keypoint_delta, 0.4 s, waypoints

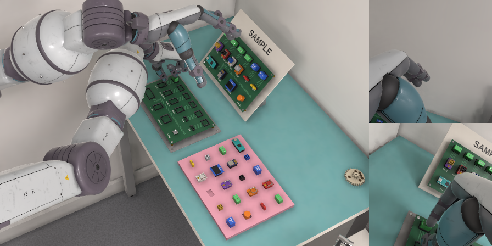R -42 1116 1124, 0 100 6, 91 -3 41, 5, tips 22 39 153, 24 75 154, 8 54 93. L 70 724 789, 70 66 -26, -51 21 -84, 119, tips 21 14 152, 30 -130 154, 6 -130 154. Base. Camera 1988, 0 77 64, 100 0 0

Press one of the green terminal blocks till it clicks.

R499495501495499494504500498t500500500i499503501m500500500 L502498502498502501499500500t500500500i500500500m500500500 B501500500
